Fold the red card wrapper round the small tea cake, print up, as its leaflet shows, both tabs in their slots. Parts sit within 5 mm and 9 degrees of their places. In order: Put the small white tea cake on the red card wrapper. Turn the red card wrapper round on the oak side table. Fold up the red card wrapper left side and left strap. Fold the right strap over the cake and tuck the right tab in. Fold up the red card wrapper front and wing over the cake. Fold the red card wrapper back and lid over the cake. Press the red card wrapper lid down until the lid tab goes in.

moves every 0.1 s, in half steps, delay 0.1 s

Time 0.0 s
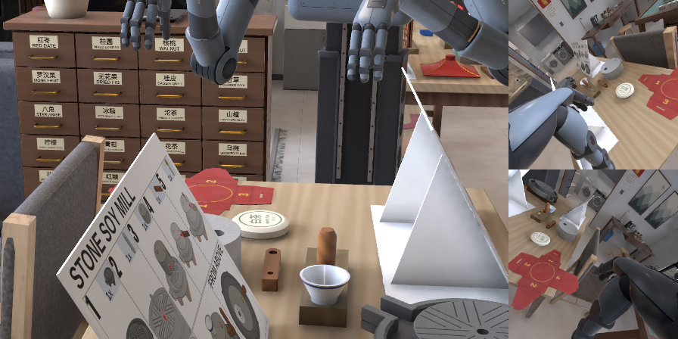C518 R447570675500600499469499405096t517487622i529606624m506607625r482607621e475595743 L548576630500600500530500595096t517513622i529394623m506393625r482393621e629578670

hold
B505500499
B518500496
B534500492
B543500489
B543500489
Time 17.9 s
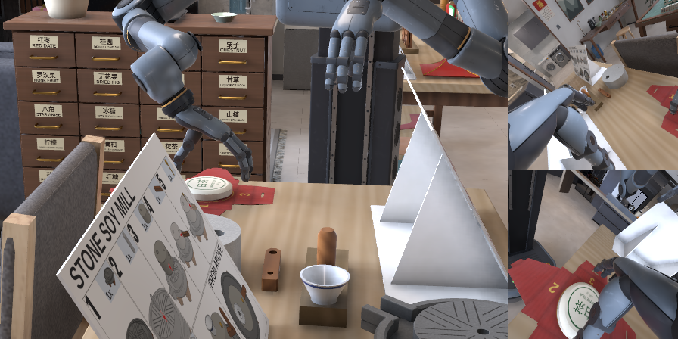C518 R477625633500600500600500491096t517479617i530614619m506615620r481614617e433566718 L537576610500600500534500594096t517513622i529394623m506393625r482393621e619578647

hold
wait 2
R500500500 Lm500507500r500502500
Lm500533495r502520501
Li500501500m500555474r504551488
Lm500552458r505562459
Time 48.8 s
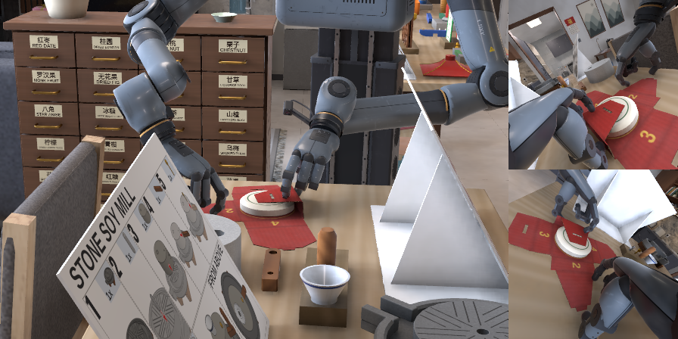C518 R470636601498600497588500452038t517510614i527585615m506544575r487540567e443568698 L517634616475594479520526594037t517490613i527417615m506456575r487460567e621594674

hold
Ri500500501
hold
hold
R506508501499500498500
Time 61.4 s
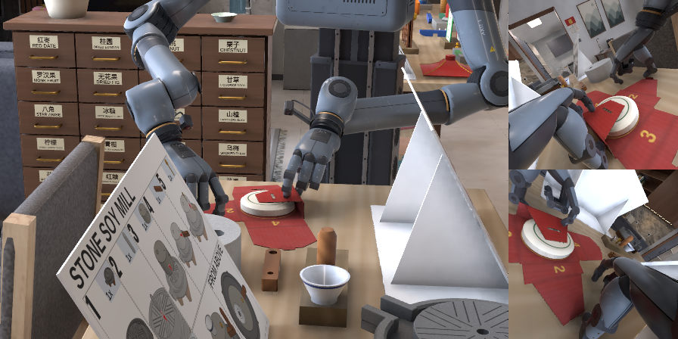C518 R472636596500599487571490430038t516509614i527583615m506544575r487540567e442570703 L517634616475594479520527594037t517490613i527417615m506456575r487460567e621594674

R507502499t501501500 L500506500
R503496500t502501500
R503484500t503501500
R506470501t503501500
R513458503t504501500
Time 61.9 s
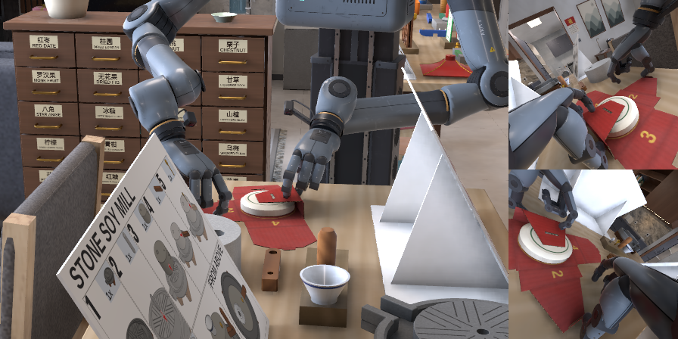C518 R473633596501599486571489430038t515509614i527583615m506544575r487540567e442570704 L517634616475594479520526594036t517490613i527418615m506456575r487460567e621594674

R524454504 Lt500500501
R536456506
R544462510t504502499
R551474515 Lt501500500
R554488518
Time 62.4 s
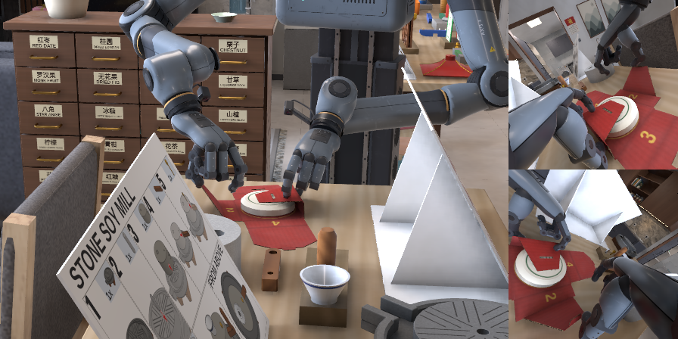C518 R481622598501599486571489430036t517510614i527583615m506544575r487540567e439568705 L517634616475594479520526594037t517490614i527418615m506456575r487460567e621594674

R555500517
R546518512
R524536504t500499501
R502548499t499499501
R489548496500500500500
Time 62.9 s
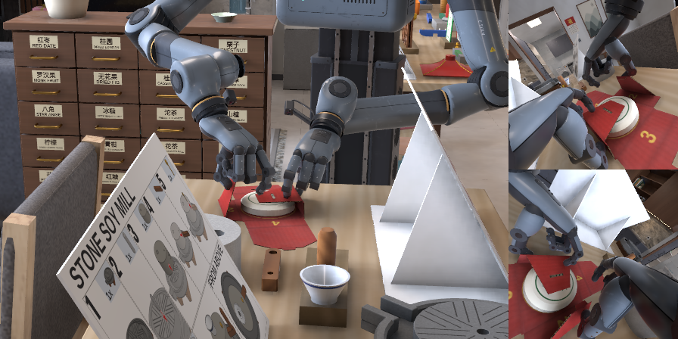C518 R492626601501599486571490430036t519511614i527583615m506544575r487540567e442572706 L517634616475594479520526594037t517490614i527418615m506456575r487460567e621594674

R485544497 Li500501501
R482536497t499500500
R485528497
R490518498
R497512500
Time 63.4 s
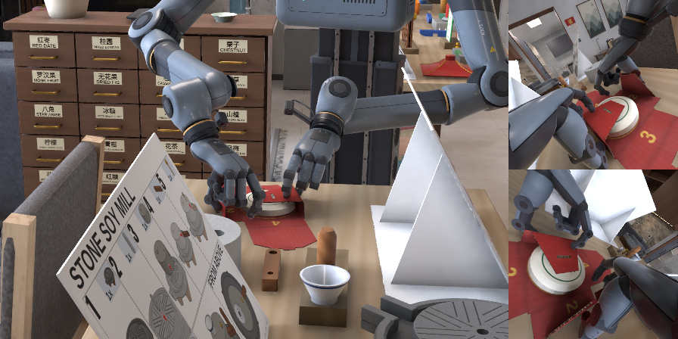C518 R488636600501599486571489430037t517510614i527583615m506544575r487540567e444574706 L517634616475594479520526594037t517490614i527418615m506456575r487460567e621594674

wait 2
Li500502500
hold
R500508500t499499501
R507506502 L502508499502500499500
R513506503 Li500502500
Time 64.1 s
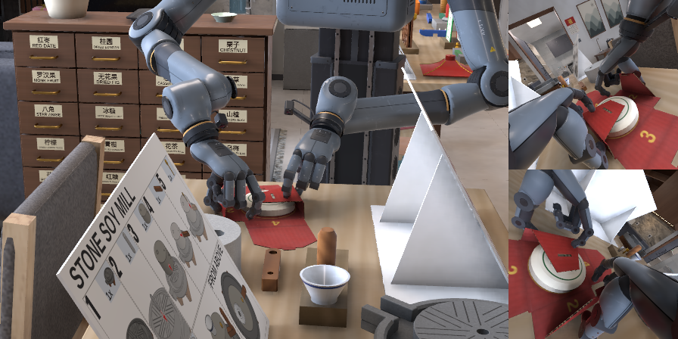C518 R488636600501599486571490430037t517510613i527583615m506544575r487540567e444574705 L517634616475594479520526594037t517490614i527417615m506456574r487460567e621594674

R513508503
R510506502
R507502502t503501500
R504496502t504501500 L500506500
R503490500t505501500
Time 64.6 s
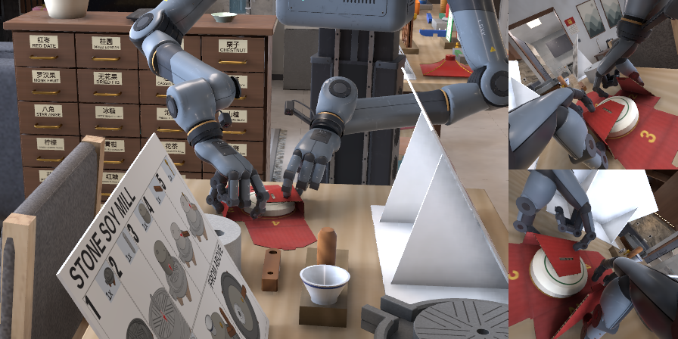C518 R489636600501599487571490430038t514509614i527583615m506544575r487540567e444575706 L517634616475594479521527594037t517490614i527418615m506456575r487460567e621594674

R506482501t505501500 Lt500499499
R511478501
R514478501499506496500t504501500
R516478500497516487500
R513482500496522483500
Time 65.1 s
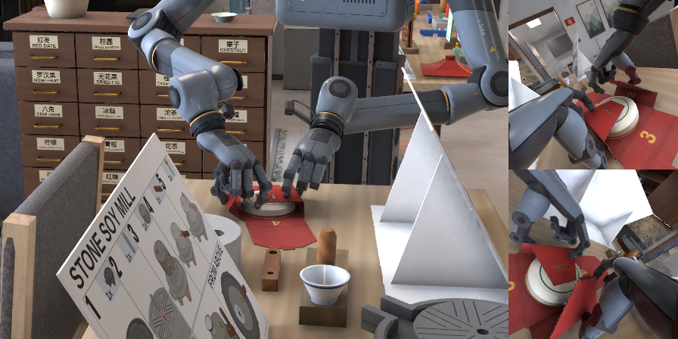C518 R491630600504599485567486427038t517509614i527583615m506544575r487540567e444575708 L517634616475594479521527594036t517490613i527418615m506456575r487460567e621594674

R510490500498522481500 Lt501500500
R506496498498518481500t503501500
R506496498496516483500 Lt501500501
R503498500497516484500
R497500500497518484500t500501500 Li500501500
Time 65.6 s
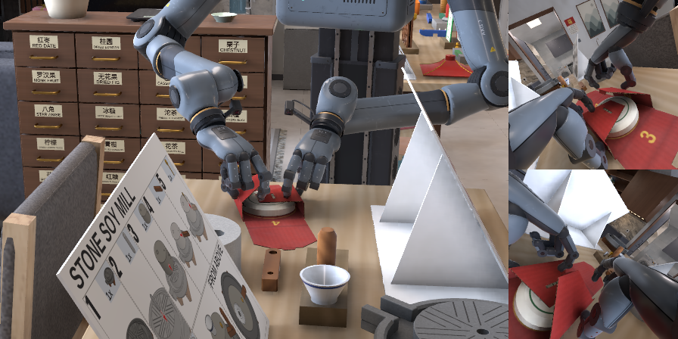C518 R493628600516597481552475418037t520510614i527583615m506544575r487540567e446579712 L517634616475594479521527594037t517490613i527418615m506456575r487460567e621594674

R496502501497518484500
R496502501496518483500t499500500
R494502502497518484500t499500500
R491502505497518487500 Lt501500500
R494502508495518491500t499500500
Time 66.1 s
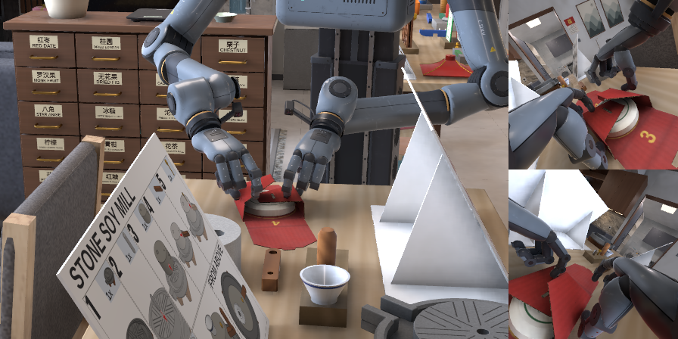C518 R492628601527593475533467412036t518511614i527583615m506544575r487540567e449584719 L518634616475595479521526594037t517490614i527417615m506456575r487460567e621594674

R493504511495518491500
R493504516496516493500t500499500
R493502532t500499500
R493500545499498498500
R496502542503490500500
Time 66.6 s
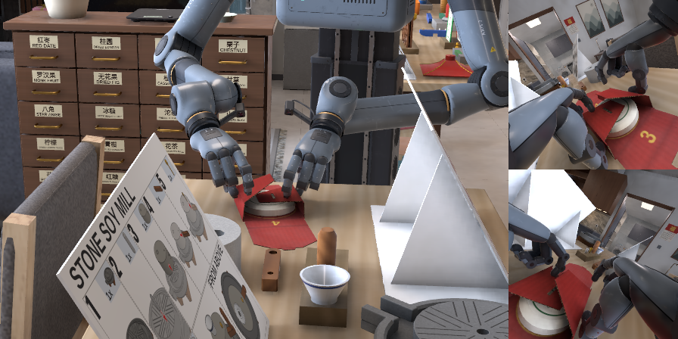C518 R490628607529590469521463410036t517510614i527583615m506544575r487540567e454589729 L518634616475595479521526594037t517490614i527418615m506456575r487460567e621594674

R501504530505482503500t500499500
R505506512508474504500
R506508501509470505500 L500504500t502500500
R506508498512472508500 L500498500
R504506499511478507500e473464455 L500496500i500501501
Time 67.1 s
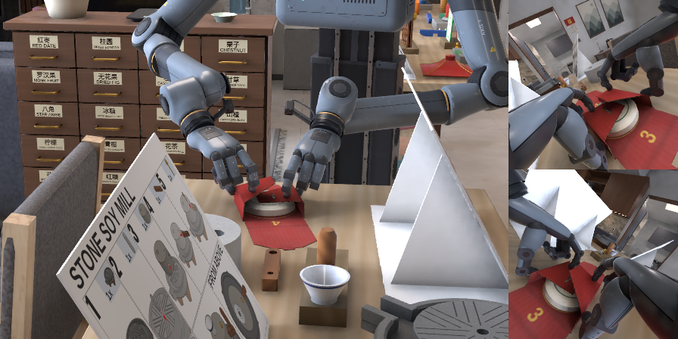C518 R491630612530594483543471414037t517510614i527583615m506544575r487540567e441578725 L517634616475595479521526594037t518490614i527418615m506456575r487460567e621594674

R503502500505488503500 L502496499t501500500
hold
hold
Lt499500500
hold
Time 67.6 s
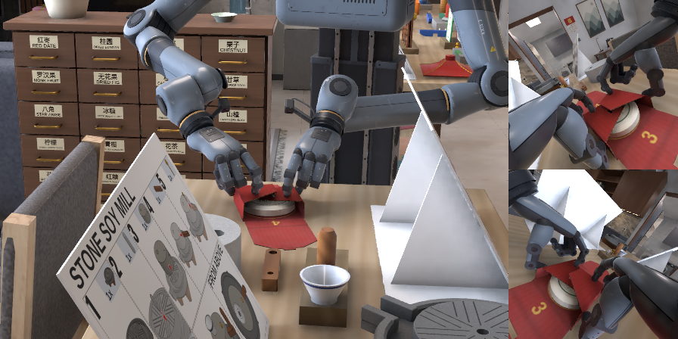C518 R491630612530595487548473416037t517510614i527583615m506544575r487540567e439575722 L518634616475595479520526594036t518490614i527418616m506456575r487460567e621593674

hold
R497500500 L500498500
R494500499 Li500499499
R496500498 L500498500
hold
hold
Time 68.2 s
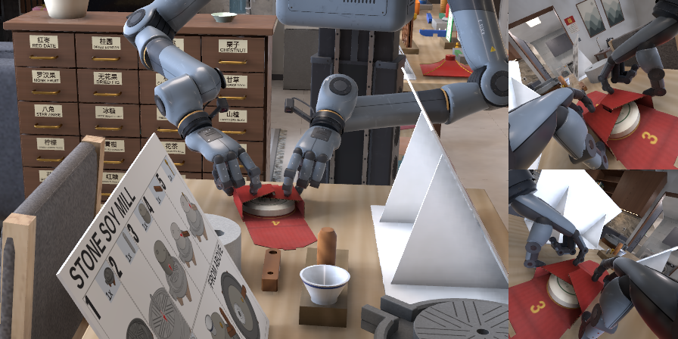C518 R491630612530595487548473416037t517510614i527583615m506544575r487540567e439575722 L518633616475595479520526594037t517490614i527418615m506456575r487460567e621593674

hold
R500508500
R498514501
R500510500i500499501
Ri500499501
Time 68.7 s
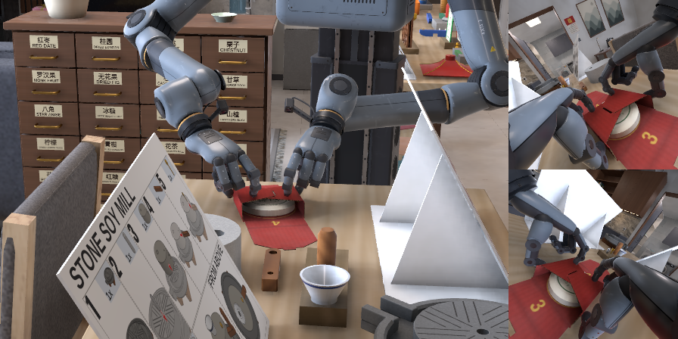C518 R491631612530594486548473416037t517510614i527583615m506544575r487540567e439575722 L518633616475595479520526594037t517490614i527417615m506456575r487460567e621593674

hold
hold
R496496498 L504490505
R493484495503498503500 L506480511
R498472481504492507500 L496480524502506499500
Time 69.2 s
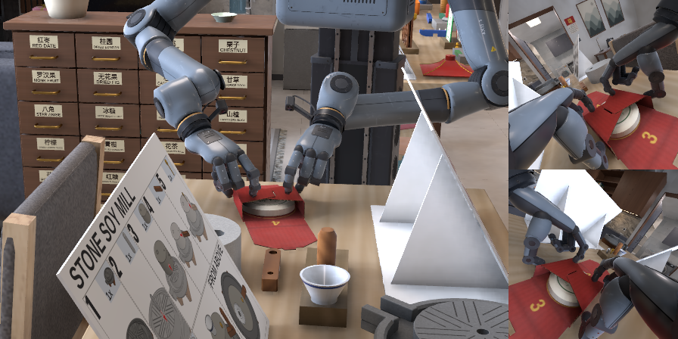C518 R490630611530595487548474417037t517510614i527582615m506544575r487540567e439574721 L518631617475595479520526594037t517490614i527417615m506456575r487460567e622593675

R502466470505486516500 L484484537502514496500e504496492
R508468460506482521500 L472488548502520493500
R516474450508482522500 L465488555502524493500
R529484440506482521500i500501500 L453490559502528493500
R539494434504482517500 L441492561504532492500
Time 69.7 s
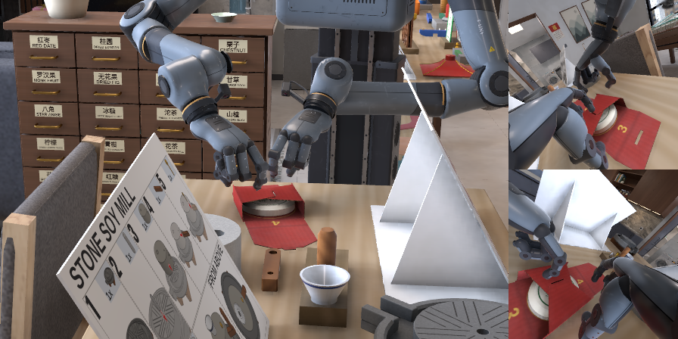C518 R492623601515599495563487423037t517510614i527582615m506544575r487540567e439570708 L511628629477596485537523590037t517490614i527417615m506456575r487460567e621593673

R544502430503484516500 L431500549504532492500e455500467
R544508433501484514500 L426508532504532492500
R540518441500486513500 L426512520502530493500
R533528452502488512500 L431516510502526493500
R523534468501492507500 L440518505502522493500
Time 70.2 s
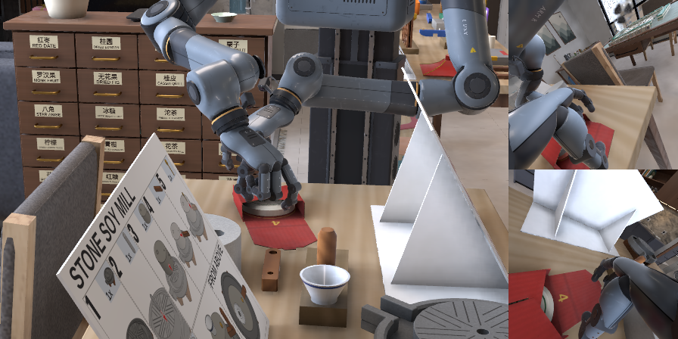C518 R503626584502600500575498434037t517510614i527583615m506544575r487540567e453566684 L492629640481598493563517576037t517490614i527417615m506456575r487460567e608593666

R515540480 L451520504502518496500
R507538489 L469526500502512499500
R505532496 L484530500e488498495
R503526500 L494526499
R500520500 L499518498
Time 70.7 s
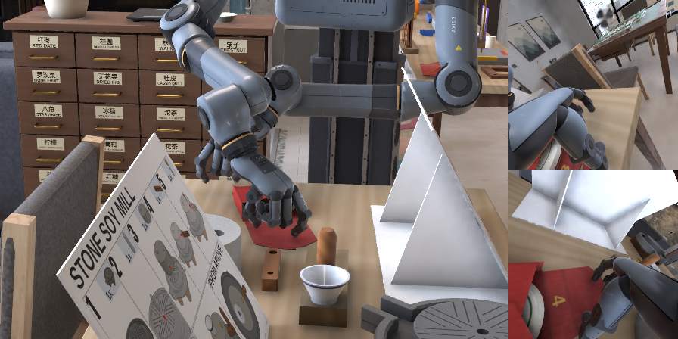C518 R506636580500600500576500435037t517510614i527582615m506544575r487540567e464567677 L483637640484599496572514568037t517490614i527417615m506456575r487460567e598592661

R500512500 L500510500
hold
Rt500501500
L500506497
hold
Ri500502501 L500504490
L498504481
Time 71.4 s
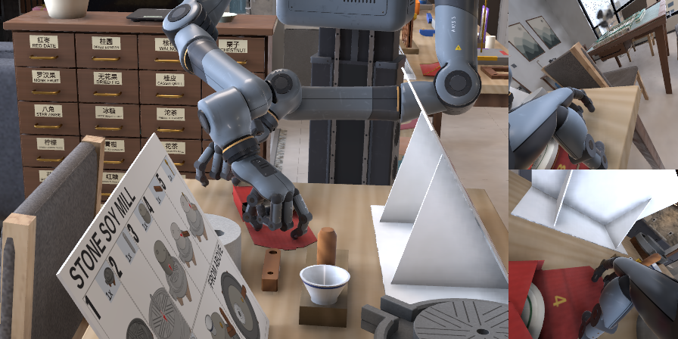C518 R506637580500600499576499435036t517510613i527581615m506544575r487540567e465567677 L483638641484599497572514568036t517490613i527417615m506456575r487460567e598592662

L499504480
Ri500503501 L503504485
L504500489
Rt500500501 L502496493
Rt501500501 L502484493
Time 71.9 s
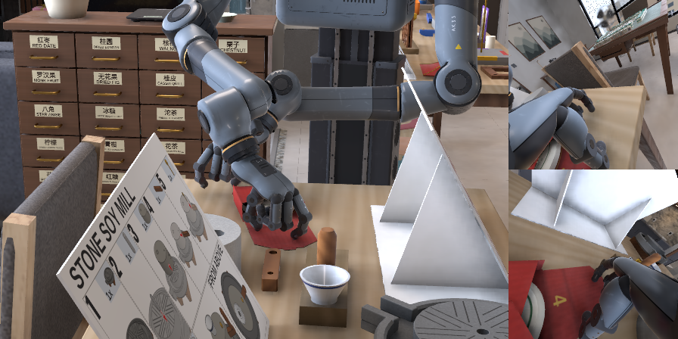C518 R506637580501600499576499435036t517510613i527582615m506544575r487540567e465567677 L482637638484599497572514568037t519491614i527417615m506456575r487460567e598592661

L504474492t497500500
L505468483
Ri500503501 L505468475t496500500
L506474469t496499500
Rt500499501 L508482465
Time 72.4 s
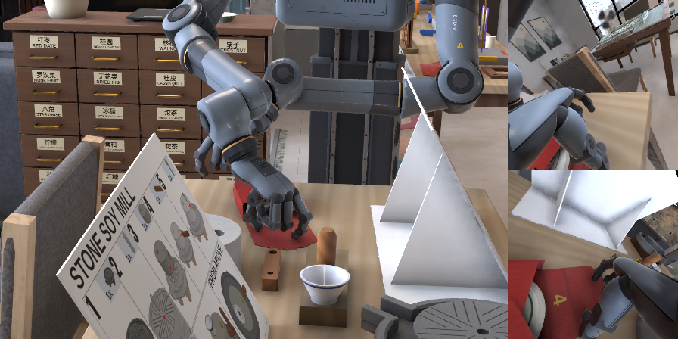C518 R506636580500600499576499435036t517511614i527583615m506544575r487540567e465567677 L483630635483599497572515568038t519491614i527417615m506456575r487460567e598590658

Rt500498501 L508492460t496498499e507486476
L508500460
Rt500497501 L507512468
L504522479
Ri500502501 L503522485
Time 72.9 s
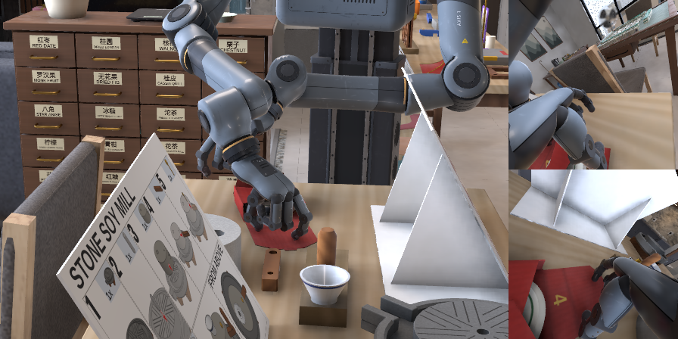C518 R506636579500600500576499435036t517511614i527583615m506544575r487540567e465567677 L485629626484599496572514568036t515490613i527417615m506456575r487460567e600588654

Rt500497500 L501518489
L500520500
L496520514t500500501
L495518519t501500501
L497518515
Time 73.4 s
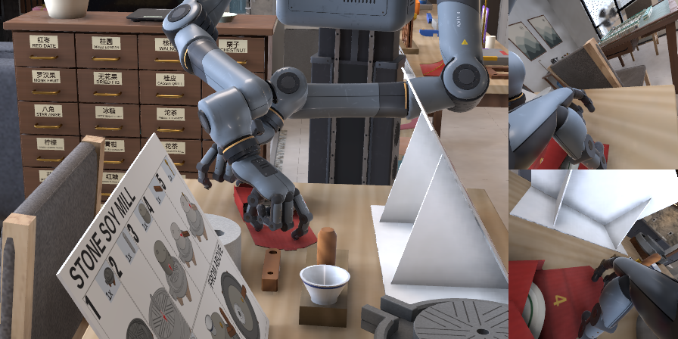C518 R506636579500600499576499435037t517510614i527582615m506544575r487540567e465567677 L485634626484599496572514568036t515490613i527417615m506456575r487460567e599589656

L499518511t501500500
L498514507
L498510504t501500500
hold
hold
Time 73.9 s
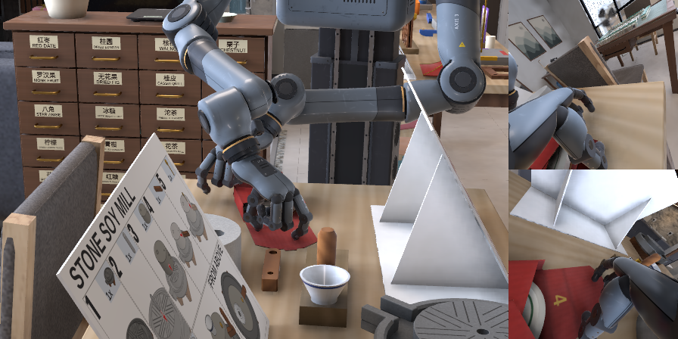C518 R506636579501600499576499435037t517510614i527583615m506544575r487540567e465567677 L484637629484599496572515568036t516490613i527417615m506456575r487460567e599590658

hold
L504504492
L506504485
Rt499498501 L505504483t501501500
L504504486
L504500492t498500500
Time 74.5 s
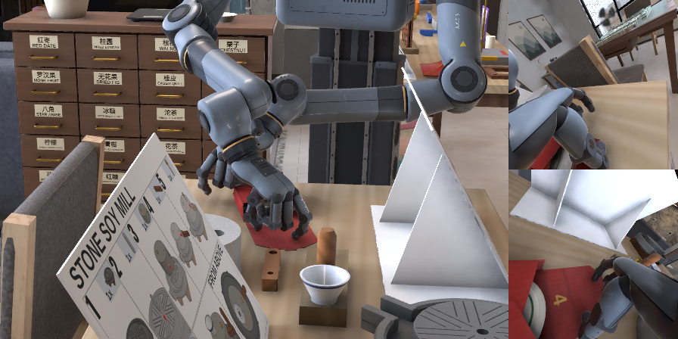C518 R506636579501600499576499435037t517510614i527583615m506544575r487540567e465567677 L485637628483599497572514568037t519490614i527417615m506456575r487460567e599590657

Rt499498500i500501501 L502496493
L501488494500502500500
L501482494t497500500
L502478490t496500500
L505478483
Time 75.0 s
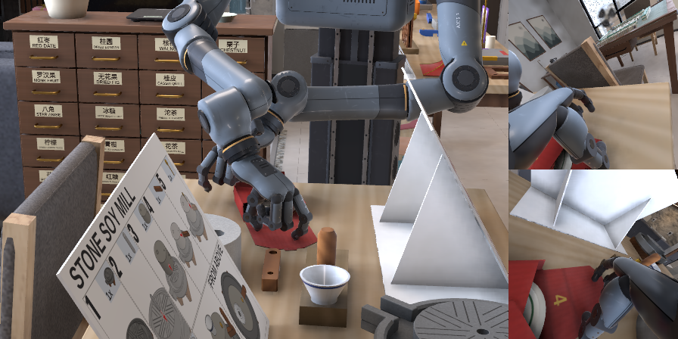C518 R506636579501600499576499435037t517509614i527583615m506544575r487540567e465567677 L485634627483599497572514568037t519491614i527417615m506456575r487460567e600589656

L505480478t496499500e505488481
L505484475
Rt500499500 L505490475t496498500
Ri500500501 L505496475
L505504481
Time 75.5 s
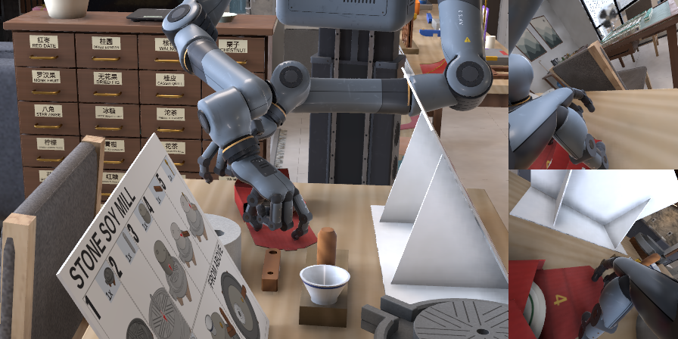C518 R506636579501600499576499435038t517509614i527583615m506544575r487540567e465567677 L486629622483599497572514568037t517490614i527417615m506456575r487460567e601587652

L503512487
hold
Rt500500501
Rt500501500 Lt500501501
Lt501502501
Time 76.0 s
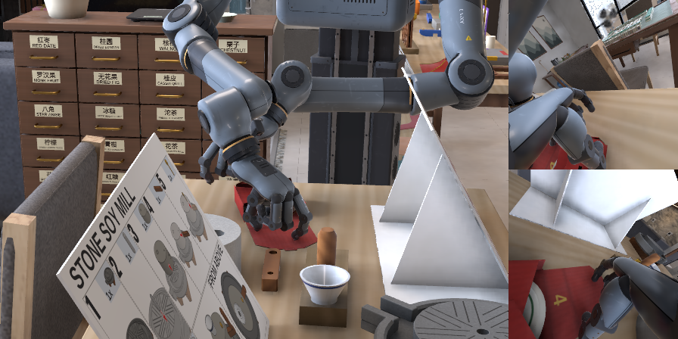C518 R506636579501600499576499435038t517509614i527583615m506544575r487540567e465567677 L486629621484599497572514568035t515488613i527417615m506456575r487460567e601586652

L502510499t501505505i500498504
L502506519497498497500t501511510i500495510
Rt501500500 L506502542493496495500t501511511i500495509
L516498564491494492500t500509507i500496505
L528484578492492494500i500497501e514518533
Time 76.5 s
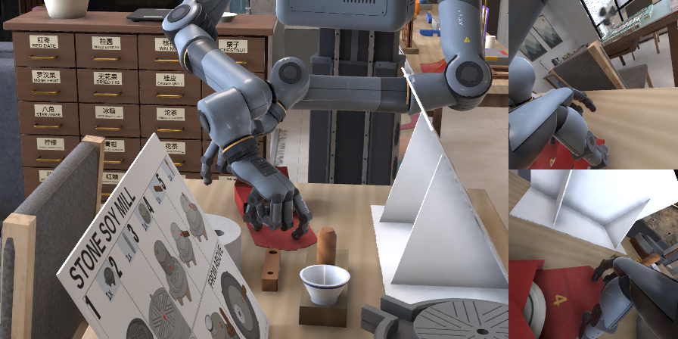C518 R506636579501600499576499435037t517510614i527583615m506544575r487540567e465567677 L487629627487599493571514569048t517499623i527411624m506456575r487460567e601589656

L548484577496484495500t500500499e528518537
Rt500501500 L566490568500478497500t499500499
L573498551503480497500
L574506537503484497500
L570516523500490497500
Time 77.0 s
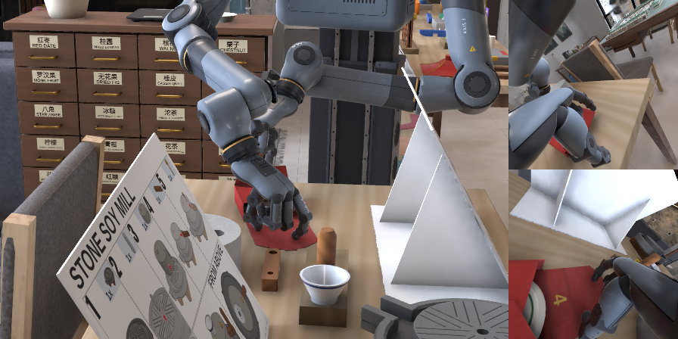C518 R506636579501600499576499435037t517510613i527583615m506544575r487540567e465567677 L501626644491599490561513578050t517499623i528409625m506456575r487460567e610593665

L561520512
Ri500500501 L549520504e550486508
Ri500499500 L538520500e539486504
Rt500499501i500499500 L530516499e531488506
Ri500500501 L520512499e521492504
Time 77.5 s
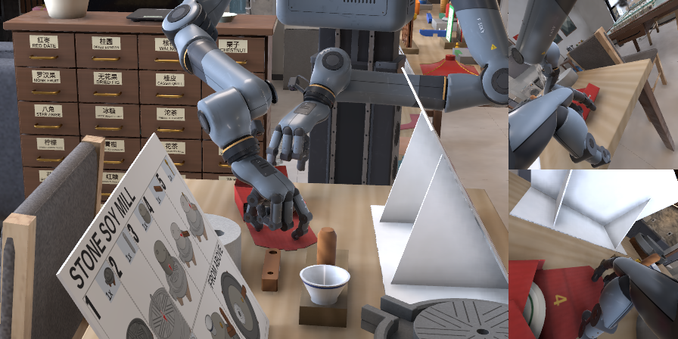C518 R506636579501600499576499435036t517510613i527583615m506544575r487540567e465567677 L517631648493599490558513580050t517499623i528409625m506456575r487460567e626590671

Ri500500501 L509506498
hold
L500502497
hold
L501500494
L504492476
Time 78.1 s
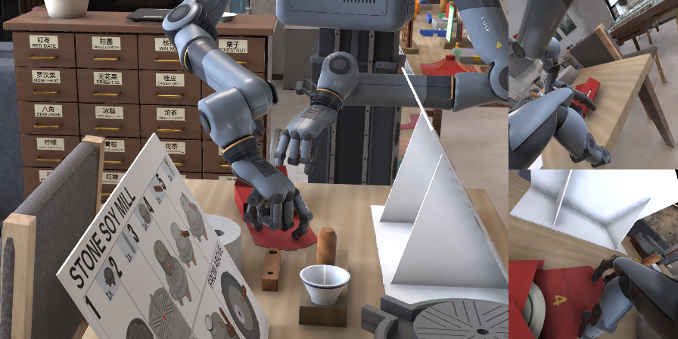C518 R506636579501600499576499435036t517510614i527582615m506544575r487540567e465567677 L519632648493599490558513580050t517499623i528409625m506456575r487460567e627590671

L507484455
L508482452
Ri500501500 L507482458
Rt499498500 L505490465i500499500
R497510503 L503496469i500498500
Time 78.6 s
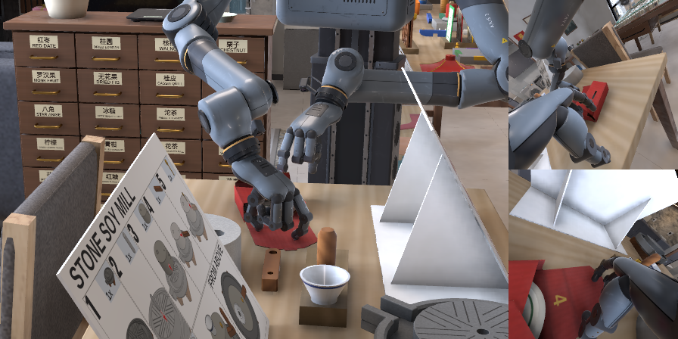C518 R506636579501600499576499435036t517511614i527583615m506544575r487540567e465567677 L521628638493599490558513580049t517499623i528409625m506456575r487460567e629587667

R497500503 L504504476
R497492500501502502500i500500501 L503510485
R499490486501514502500i500499500 L501514494e501496494
R500492469501526502500t501501500 L498514501i500500501
R502496462501530502500
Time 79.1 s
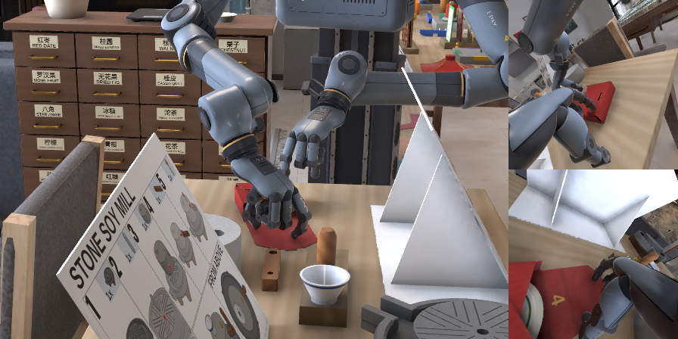C518 R506635577500600501571501430038t516509614i527583615m506544575r487540567e466566675 L522629633492599489558513580050t517499623i528408625m506456575r487460567e630585664

R502498462500532503500
R502502470501532504500
R505504483503530503500
R510504490501528502500
R508506491503528503500
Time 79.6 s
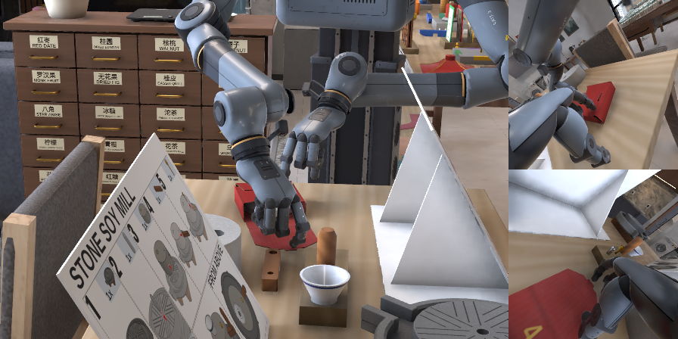C518 R507635570498600503548504412037t517510614i527582615m506544575r487540567e473566673 L522630633492599489558514580050t517499623i528408626m506456575r487460567e630586665

R505512493507518505500 Li500500499
R502516496509506505500
R500512500507500502500
Ri500502501 Li500501500
Li500502500
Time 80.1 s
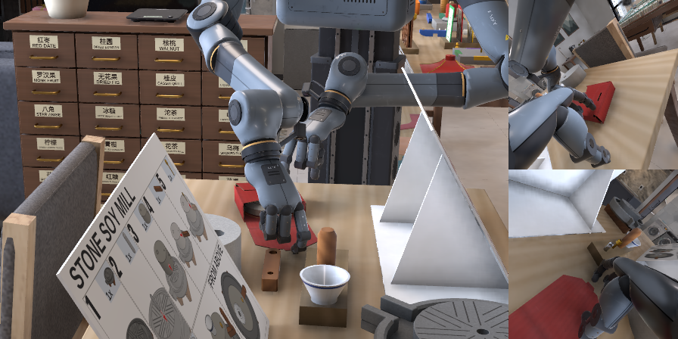C518 R508636569497600508538509408036t517510614i527581614m506544575r487540567e477565671 L522630633492599489558514580051t517499623i528407624m506456575r487460567e630586665

hold
Ri500502502 Li500502501
Ri500503502
Li500503501
R496508508
R497506513
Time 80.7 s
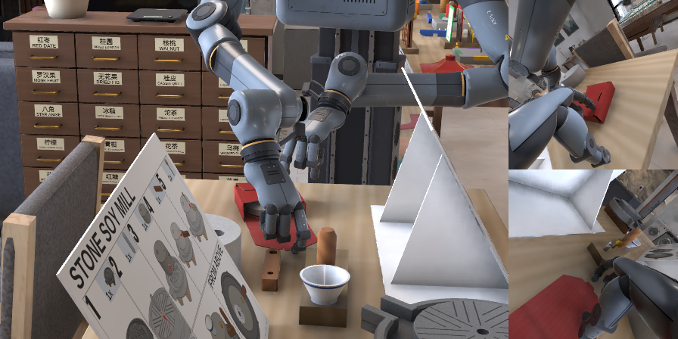C518 R508636569497600508538509408036t517510614i527582615m506544575r487540567e477565671 L522630633492599489558514580050t517499623i528408625m506456575r487460567e630586665

R499506514501498502500i500502502
R497508513498498501500i500501501
R496508511489500496500i500500501e468516524
R496510508480500491500i500498500
R496508508484498493500
